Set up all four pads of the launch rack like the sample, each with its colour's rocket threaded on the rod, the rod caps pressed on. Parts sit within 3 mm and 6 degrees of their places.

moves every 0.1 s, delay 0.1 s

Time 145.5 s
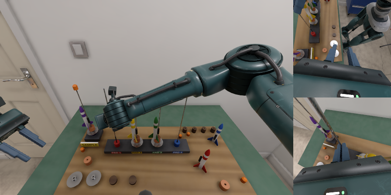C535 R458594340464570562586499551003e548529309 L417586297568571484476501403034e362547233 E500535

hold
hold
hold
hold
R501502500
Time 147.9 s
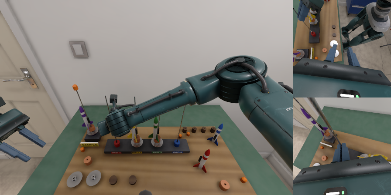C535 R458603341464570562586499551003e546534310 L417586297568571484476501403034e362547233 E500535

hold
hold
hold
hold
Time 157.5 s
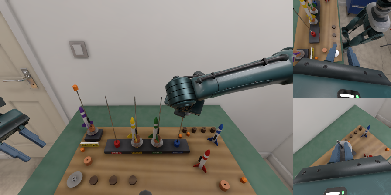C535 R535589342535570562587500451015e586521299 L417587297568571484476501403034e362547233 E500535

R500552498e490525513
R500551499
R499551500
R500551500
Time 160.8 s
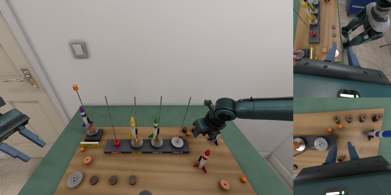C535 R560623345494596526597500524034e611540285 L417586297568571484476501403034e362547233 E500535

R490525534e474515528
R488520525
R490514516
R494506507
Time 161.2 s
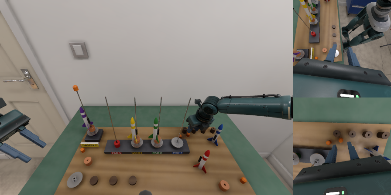C535 R557633358494597524597500526034e603546294 L417587297568571484476501403034e362547233 E500535

R498502502
hold
hold
R500506499
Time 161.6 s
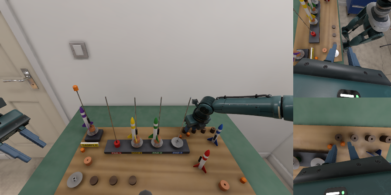C535 R556634359494597525597499526034e602546295 L417587297568571484476501403034e362547233 E500535

R500512499
R500517500
R500520500
R500519499
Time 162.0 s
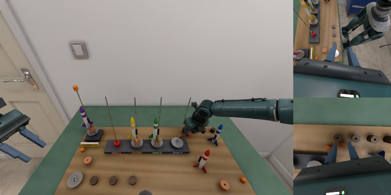C535 R556641359494597525596499526034e601550296 L417587297568571484476501403034e362547233 E500535

R500514500
R500507500
hold
hold
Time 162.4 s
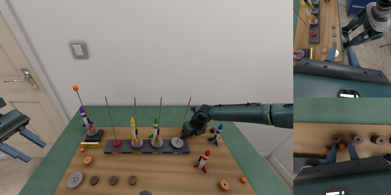C535 R556645359494597525596499526034e600552296 L417587297568571484476501403034e362547233 E500535

R500500500500500500466
hold
hold
hold
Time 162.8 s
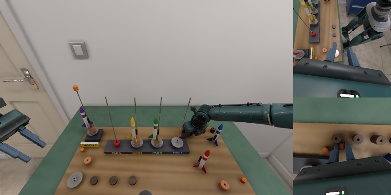C535 R556645359494597525596499526017e600552296 L417587297568571484476501403034e362547233 E500535

hold
hold
R500494500
R500485500
R500472500e505483497 Le500501500
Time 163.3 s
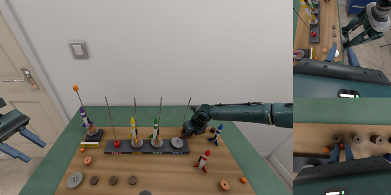C535 R556642359494597525596499526017e601551295 L417587297568571484476501403034e362547233 E500535

R500461501e506476495
R500453501
R500449500499499500500
R499448500499498500500
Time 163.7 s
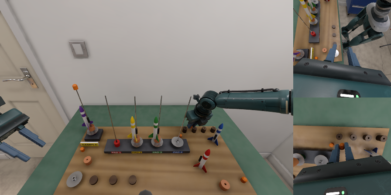C535 R556621359494597525596499527017e604540292 L417586297568571484476501403034e362547233 E500535

R499449501500498500500
R497449501500497500500e503479493
R495448500500497500500e500476494
R491449498500496500500
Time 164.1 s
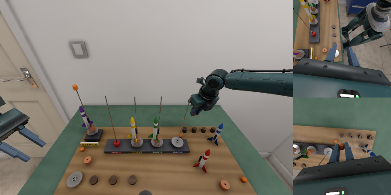C535 R554599359493597525595500530017e606531289 L417586297568571484476501403034e362547233 E500535

R486451497500495500500
R480453495499495500500
R475456493499495500500e488480503
R470460491500495500500e485479504
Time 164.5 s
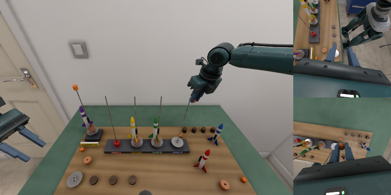C535 R546578357491597523593500537017e602523289 L417586297568571484476501403034e362547233 E500535

R466462490500495500500e482480505
R463466488500495500500e480481506
R460469487500496500500e478482506
R458473486500496500500e476483507
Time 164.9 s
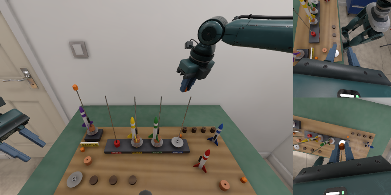C535 R530563352489597523590500544017e594514291 L417586297568571484476501403034e362547233 E500535

R456477485500496500500e474485508
R454484484500496500500e472487508
R453493483500497500500e471490508
R456504484500497501500e472494509
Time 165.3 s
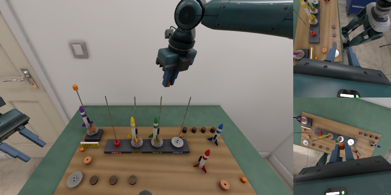C535 R510556344488597522587500549017e582508295 L417586297568571484476501403034e362547233 E500535

R462512487e476497508
R474514491
R485511495
R494506498
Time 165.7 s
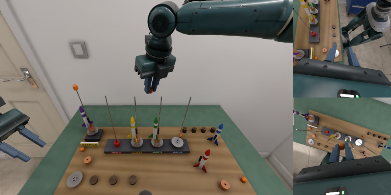C535 R498560340487597522587500550017e574508297 L417586297568571484476501403034e362547233 E500535

hold
hold
hold
hold
R493501500
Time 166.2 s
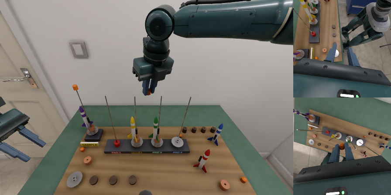C535 R497561340487597522587500550017e574508298 L417586297568571484476501403034e362547233 E500535

R485502499
R478502499
R475502500
R480501500
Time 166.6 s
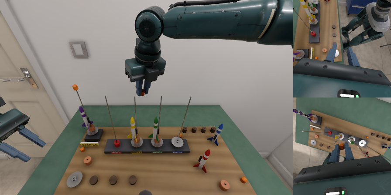C535 R488562340487597522587500550017e566509300 L417586297568571484476501403034e362547233 E500535

R488501500500500500500e488498501
R494500500
R497500499
R499503499
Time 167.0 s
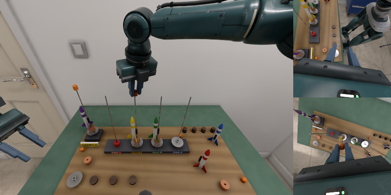C535 R485562340487597522587500550017e562508300 L417586297568571484476501403034e362547233 E500535

R500505500
R500506501
R500506500
hold
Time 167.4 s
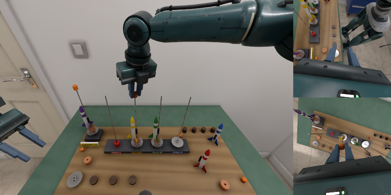C535 R485564340487597522587500550017e563509301 L417586297568571484476501403034e362547233 E500535

R500501500
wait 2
R499502500
R497504500
R497504500
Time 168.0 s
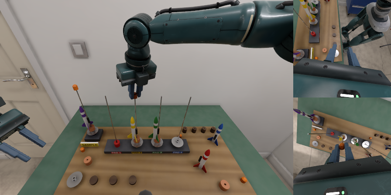C535 R485565340487597522587500550017e562510301 L417586297568571484476501403034e362547233 E500535

R497503500
hold
hold
R500503500
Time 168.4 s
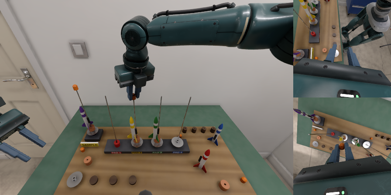C535 R484566340487597522587500550017e561510301 L417586297568571484476501403034e362547233 E500535

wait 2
R501505500499500499500
R501507500
R501510500
R501512500498500499500
R502515499
R502516500
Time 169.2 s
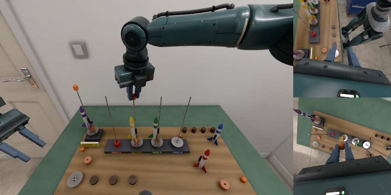C535 R484566340487597522587500550017e561510302 L417586297568571484476501403034e362547233 E500535

R502516500
hold
R501516500
hold
R501515500
R501512500
R500509500e497500500
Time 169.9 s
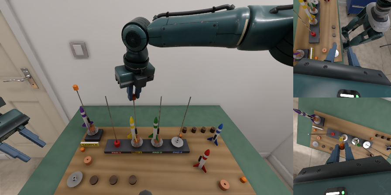C535 R484566340487597522587500550017e562510302 L417586297568571484476501403034e362547233 E500535

R500505500499500498500
R501501500500500497500
hold
R501501500500500497516
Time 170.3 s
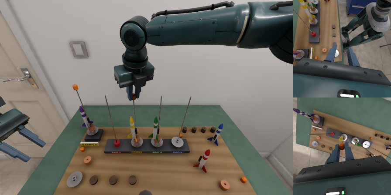C535 R484566340489597522587499550017e560509301 L417586297568571484476501403034e362547233 E500535

hold
hold
hold
hold
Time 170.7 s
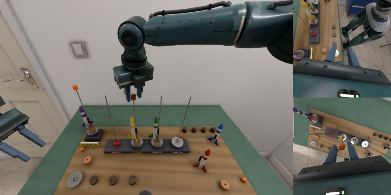C535 R484566339491597522587497550033e559509301 L417586297568571484476501403034e362547233 E500535

hold
R500493500 L500506501
R501486500 L500514502
R505483498 L500527503
R511485494 L500538504
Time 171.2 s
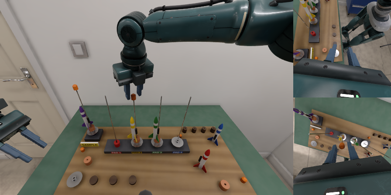C535 R485562339491597522587497550033e560507300 L417592298568571484476501403034e362548234 E500535

R525489489e525491491 L500546505
R538494485e539493487 L500549506500500500497
R547499483499502500500e546497485 L500550506
R550502483499505500500e547501483 L500550506
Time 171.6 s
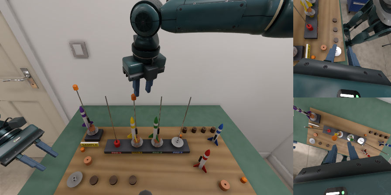C535 R497558334491597522587497550033e575505295 L417610300568571483476500403031e362550241 E500535

R548505486500510500500e543501481 L500547505
R546507489500515500500e537502481 L500542505
R543508491500518500500e533504482 L499530504
R541509492500519500500e530505482 L500518502
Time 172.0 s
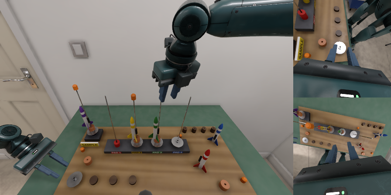C535 R518561329494597524594498534033e593506287 L417630302568571483476500403031e364554249 E500535

R541510493500519500500e529506481 L500509501
R542512493500519500500e529509480
R544513493500519500500e529512479
R546514493500519500500e529514477
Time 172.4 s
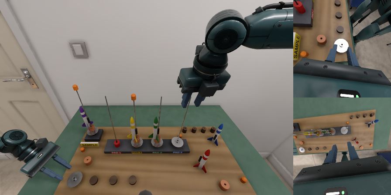C535 R538566325500597525600499502033e606510278 L417633303568571484476501403031e364555250 E500535

R547515494501518500500e529517475
R548517494501518500500e528520474
R549518493500519500500
R550518493500519500500
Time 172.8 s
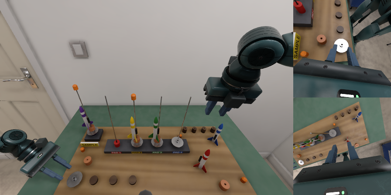C535 R557572323506597525598500478033e618519266 L416633303568571484476501403031e364555250 E500535

R550519492501518500500
R550520492501518500500
R550520491500517499500
R551519491500516499500
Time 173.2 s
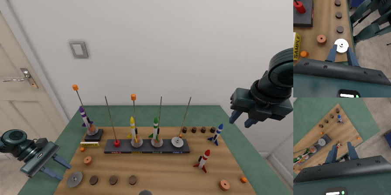C535 R579581319511597523588501452033e628534253 L416633303568571484476501403031e364555250 E500535

R550519489500513499500
R550518488500510499500
R547517488500506500500
R542515488501503500500
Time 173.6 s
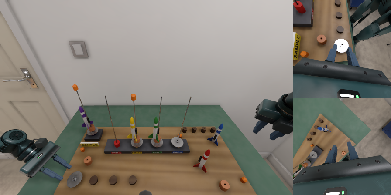C535 R601589314516597520578500437033e631548237 L416633303568571484476501403031e364555250 E500535

R531510491
R519506494
R508503498
hold
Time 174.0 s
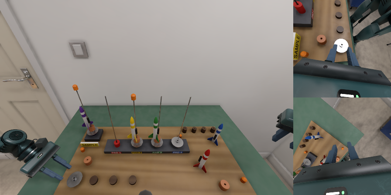C535 R613594311516597521577501436033e631555230 L416633303568571484476501403031e364555250 E500535

R500500500
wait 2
L504504499
L508508498
L512512497e502501508
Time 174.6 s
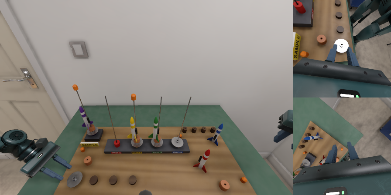C535 R613594311516596521577501436033e631555230 L418635302568571484476501403031e364555250 E500535

L514514496
L512512497
L509510497
L505505499
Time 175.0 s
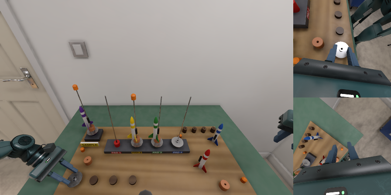C535 R613594311516596521577501436033e631555230 L423640301568571484476501403031e365556253 E500535

hold
hold
L499500500500500500469
hold
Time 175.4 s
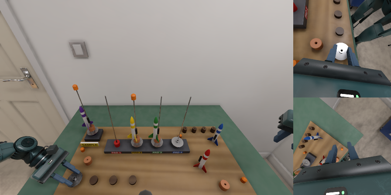C535 R613594311516596521577501436033e631555230 L424641301568571484476501403029e365556254 E500535

L500500500
hold
hold
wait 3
L500494500
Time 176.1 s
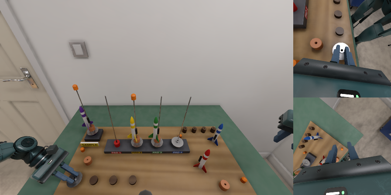C535 R613594311516596521577501436033e631555230 L424641301568571484476501403015e365556253 E500535

L501485501
L505472506500499500500
L508462512500498500500
L511455517500497500500
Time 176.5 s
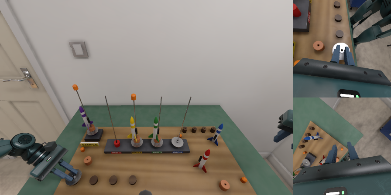C535 R613594311516596521577501436033e631555230 L425632303568571484477501403015e364553251 E500535

L513452519500496499500
L514451520500496499500
L514450520500496500500
L513451520500496500500
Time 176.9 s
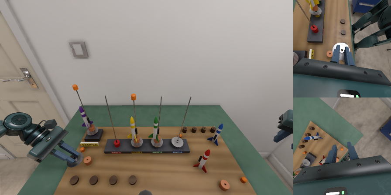C535 R613594311516596521577501436033e631555230 L430611311569571489483501402015e364550251 E500535

L512450520500495500500e502489510
Re500501501 L512451521500495499500e503487513
R500500500 L512451522500495499500
L512453524500494500500
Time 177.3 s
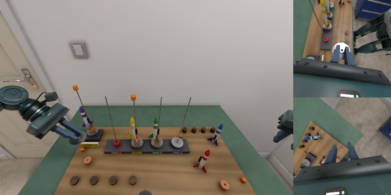C535 R613594311516596521577501436033e631555230 L436589320570571494490501401015e366545256 E500535

L512454527500494500500
L514458532500494500500
L515463537500495500500
L516470538500496500500
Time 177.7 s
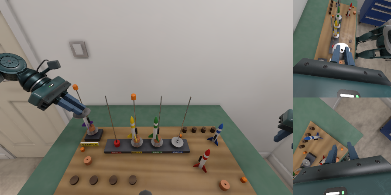C535 R613593311516596521577501436033e631555230 L441570332570571499499501400015e371540268 E500535

L516476537e521486531
L512483528e518488524
L508491517
L504496508
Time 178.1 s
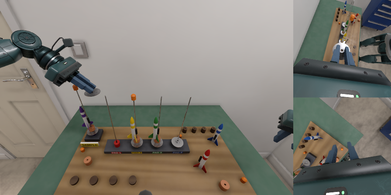C535 R613594311516596521577501436033e631555230 L447561346570571501501500400015e378535279 E500535

hold
hold
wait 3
L499500500
L499500500500499500500
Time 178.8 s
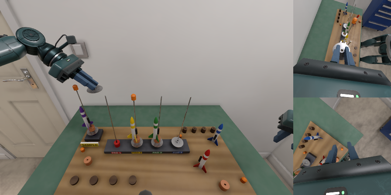C535 R613594311516596521577501436033e631555230 L448560347571571501501501400015e379535279 E500535

hold
hold
L504500497
L509501493
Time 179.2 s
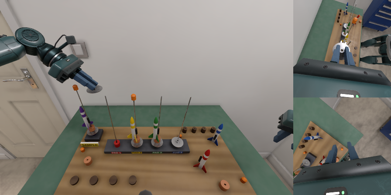C535 R613594311516596521577501436033e631555230 L448560347571571502502501400015e379535279 E500535

L517501489
L521501486
L520501487
L515501490
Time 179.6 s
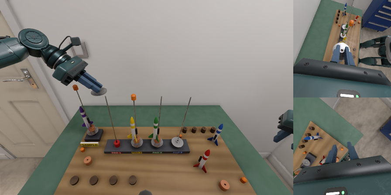C535 R613594311516596521577501436033e631555230 L455561342570571502502501400015e378535278 E500535

L509501494
L505501497
L503501498
hold
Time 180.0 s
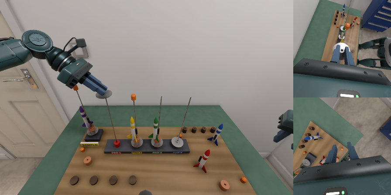C535 R613594311516596521577501436033e631555230 L459561340571571502502501400015e378535278 E500535

L501502499
L501505500
L500506500
L500506500
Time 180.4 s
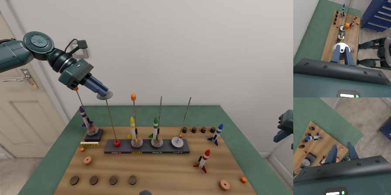C535 R613594311516596521577501436033e631555230 L459563340571571502502501400015e378536278 E500535

hold
hold
hold
hold
L499506500
